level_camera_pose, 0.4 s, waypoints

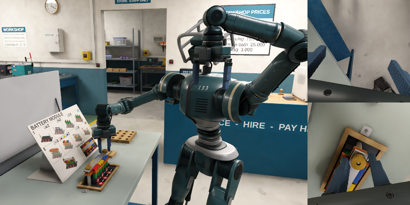R -247 510 1085, -1 100 -1, 89 1 45, 33. L 188 116 760, 0 100 0, 63 0 -78, 110. Base. Camera 610, 0 23 97, 100 -1 0
R438627521499600499589501545033 L547529440500600500563500422110 B500500500

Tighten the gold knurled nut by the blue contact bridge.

R438627521499600499524501597033
